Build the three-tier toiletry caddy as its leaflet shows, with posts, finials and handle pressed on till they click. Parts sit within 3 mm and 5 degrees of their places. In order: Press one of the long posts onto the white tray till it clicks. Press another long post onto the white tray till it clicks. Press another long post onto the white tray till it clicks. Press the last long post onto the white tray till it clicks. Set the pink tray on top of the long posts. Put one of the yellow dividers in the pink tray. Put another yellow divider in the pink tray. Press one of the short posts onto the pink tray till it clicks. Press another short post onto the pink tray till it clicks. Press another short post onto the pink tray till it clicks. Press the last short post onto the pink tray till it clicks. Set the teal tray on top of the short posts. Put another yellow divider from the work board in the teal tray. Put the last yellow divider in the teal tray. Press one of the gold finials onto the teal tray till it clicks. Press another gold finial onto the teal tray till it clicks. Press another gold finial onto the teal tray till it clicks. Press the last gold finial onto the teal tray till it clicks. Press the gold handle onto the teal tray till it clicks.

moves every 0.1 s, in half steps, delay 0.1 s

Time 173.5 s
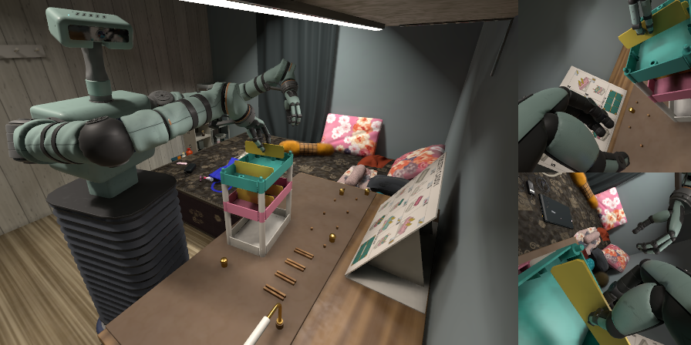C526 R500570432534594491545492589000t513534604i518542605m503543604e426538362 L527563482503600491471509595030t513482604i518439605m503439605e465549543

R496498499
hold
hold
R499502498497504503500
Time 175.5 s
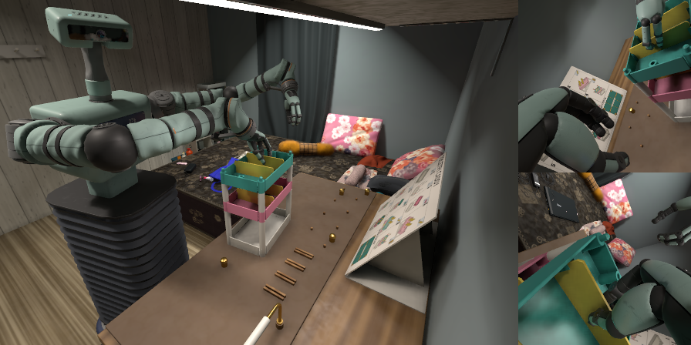C526 R500580432531594488548496588000t512534604i518542605m501543604e427541363 L527563482503600491471509595030t513482604i518439605m503439605e465549544

hold
Rt502524489i498483492m502494497
R496500499t499500500i500499500m500499500
Rt500499500i500501500m500501500
Rt500499499i500501500m499502499
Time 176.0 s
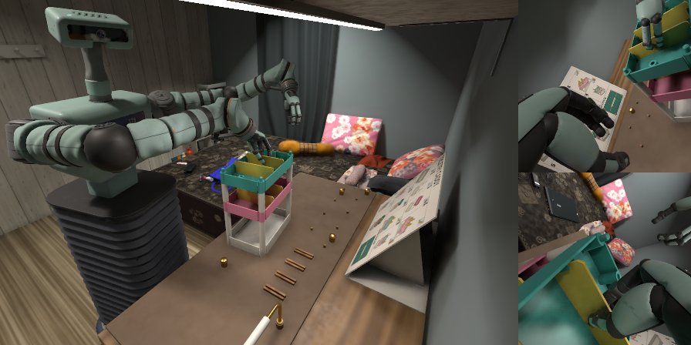C526 R500580432531594488548496588000t512532604i518543606m501543605e427542363 L527563482503600491471509595030t513482604i518439605m503439605e465549544

R499498498t501499499i500502500m500502499
Rt501499500i500504501m499503500
Rt501493500i500513499m500508501
Rt501486500i500521498m500513501
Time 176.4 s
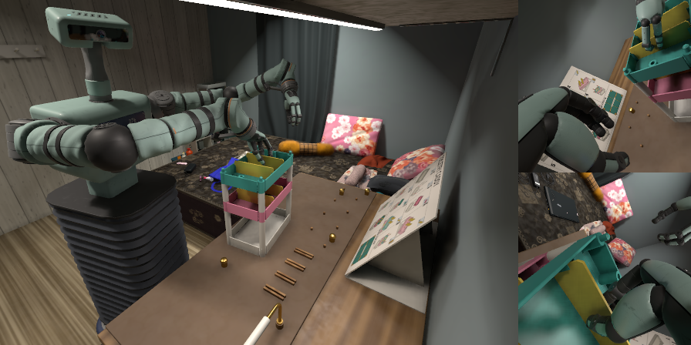C526 R501580432531594487548496588003t512529604i518544606m500547604e427542363 L527563482503600491471509595030t513482604i518439605m503439605e465549543

Rt500487500i500520498m501513500
R496494499t500493501i500510500m502509501
R496488499i500501501m502504501
R496480499
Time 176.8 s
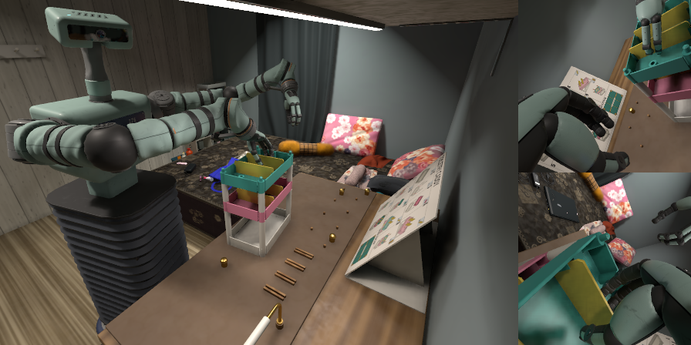C526 R500580432531594487548496588032t513517604i518563605m502560605e427542363 L527563482503600491471509595030t513482604i518439605m503439605e465549544

R496460499t500501500
R495440495m501500500
R482438471501502502500
R466444445504506507500
